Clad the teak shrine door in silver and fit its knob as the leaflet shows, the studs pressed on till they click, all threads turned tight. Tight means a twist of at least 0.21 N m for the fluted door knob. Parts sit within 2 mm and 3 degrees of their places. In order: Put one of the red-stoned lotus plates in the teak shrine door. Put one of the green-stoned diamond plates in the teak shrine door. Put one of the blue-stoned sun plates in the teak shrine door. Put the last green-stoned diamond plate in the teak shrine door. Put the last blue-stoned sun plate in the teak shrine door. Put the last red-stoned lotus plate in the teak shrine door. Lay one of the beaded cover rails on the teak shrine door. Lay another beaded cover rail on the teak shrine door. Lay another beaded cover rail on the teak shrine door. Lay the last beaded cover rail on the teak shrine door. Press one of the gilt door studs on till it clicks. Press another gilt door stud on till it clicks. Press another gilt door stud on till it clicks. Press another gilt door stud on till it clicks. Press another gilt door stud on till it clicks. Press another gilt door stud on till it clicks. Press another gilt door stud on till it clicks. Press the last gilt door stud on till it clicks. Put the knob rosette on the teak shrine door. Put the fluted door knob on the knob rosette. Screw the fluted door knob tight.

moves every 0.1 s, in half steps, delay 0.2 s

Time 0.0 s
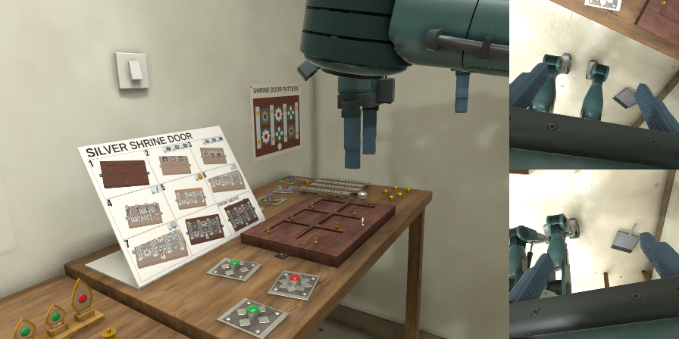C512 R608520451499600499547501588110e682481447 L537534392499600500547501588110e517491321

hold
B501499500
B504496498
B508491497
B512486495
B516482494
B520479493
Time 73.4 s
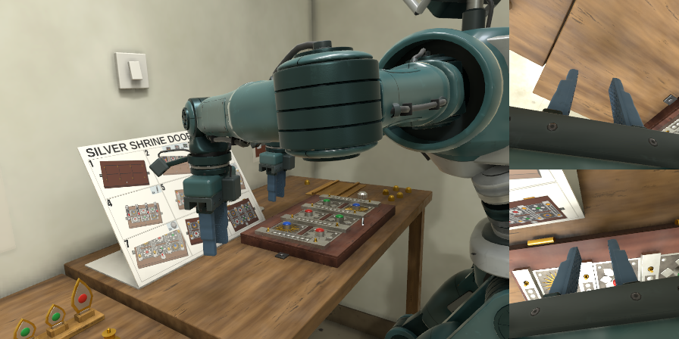C512 R508577495492600503553502585035e577512534 L478569394500600499531502595041e512508328

R477498601504494505500
R466500594504494505500
R448500583504496505500
R432502556503496503500
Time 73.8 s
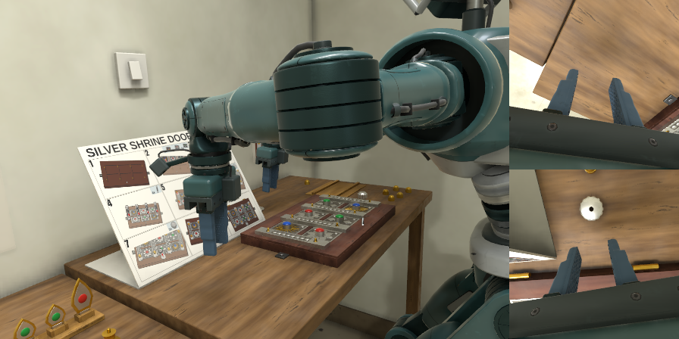C512 R505577516488599505550502587035e582512538 L478569394500600499531502595041e512508328

R422506526503496503500
R434516503
R461528497
R484526496501498502500
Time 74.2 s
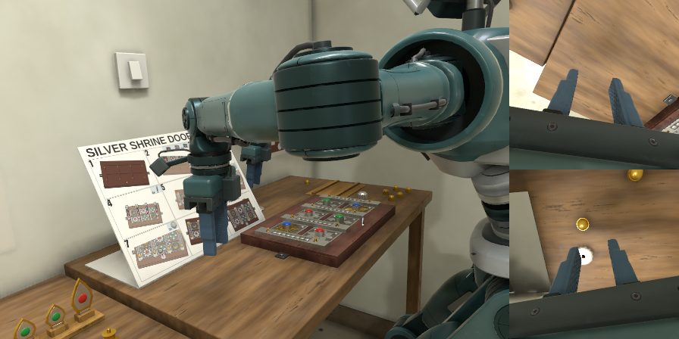C512 R491577529485599507547501588035e574513530 L478569394500600498531502595041e512508328

R495514497
R499504498501500502500
hold
hold
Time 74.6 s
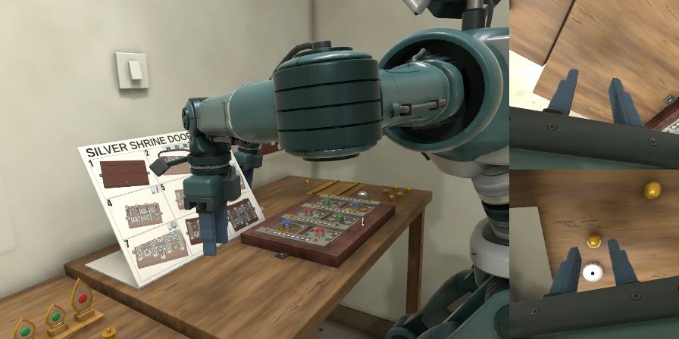C512 R486582529484598507546501589035e569516524 L478569394500600498531502595041e512508328

R499510498
R498522499
R498538499
R500548500
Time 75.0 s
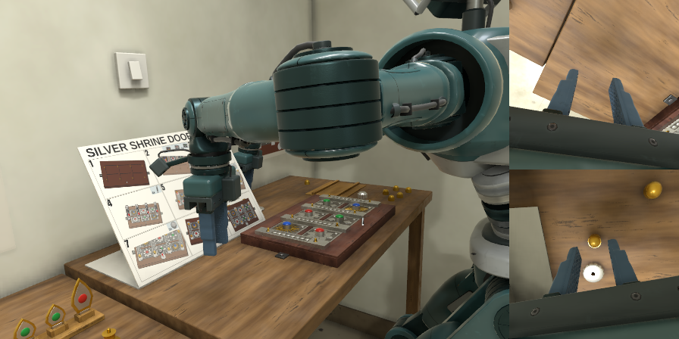C512 R486584529484598507546501589035e569518524 L478569394500600498531502595041e512508328

R500540500
R500526500
hold
hold
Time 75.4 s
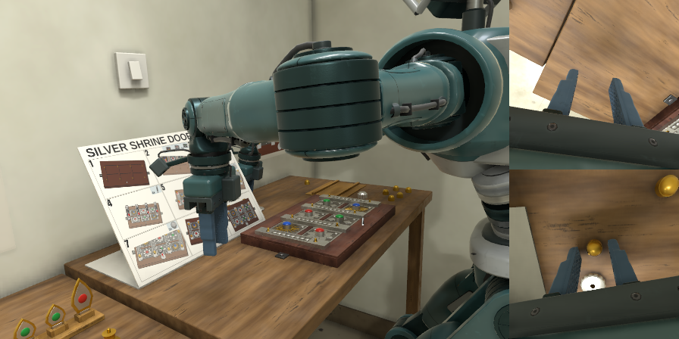C512 R486592529484598507546501589035e568522521 L478569394500600498531502595041e512508328

R500500500500502500465
hold
hold
hold
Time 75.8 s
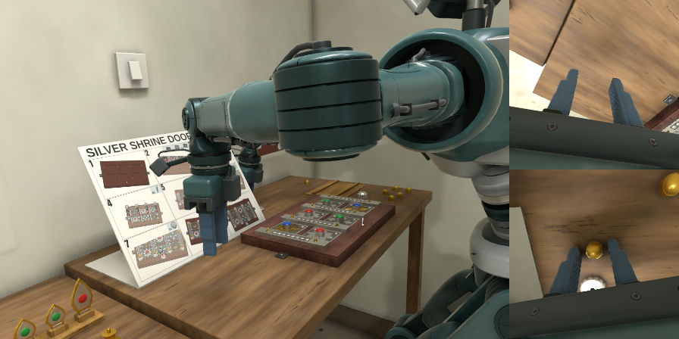C512 R486593529484598507547501588026e568522521 L478569394500600498531502595041e512508328

hold
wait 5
R499498498
R499484498
R500462500
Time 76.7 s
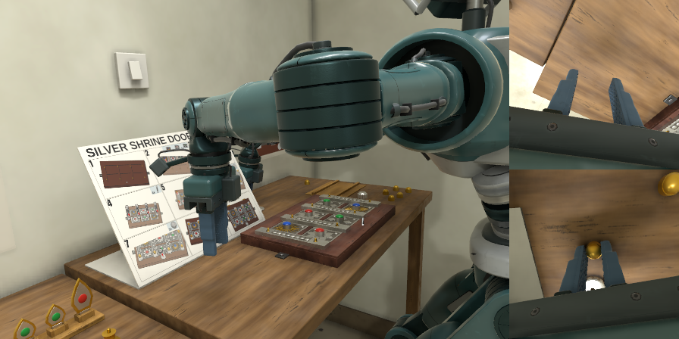C512 R486593529484598507547501588019e568522521 L478569394500600498531502595041e512508328

R511436501
R523422499
R545438497
R567464488
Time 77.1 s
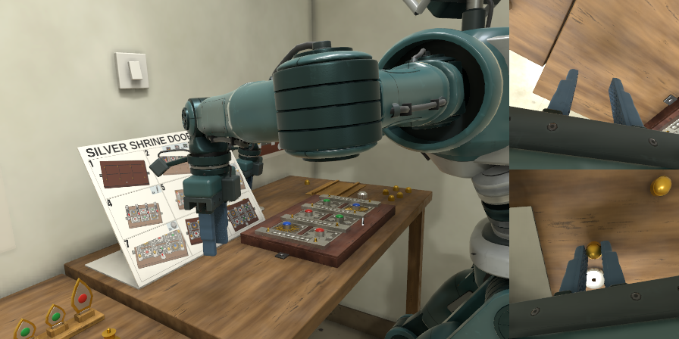C512 R487585528484598507547501588019e570518525 L478569394500600498531502595041e512508328

R577486470
R575498450
R555502427
R531502411
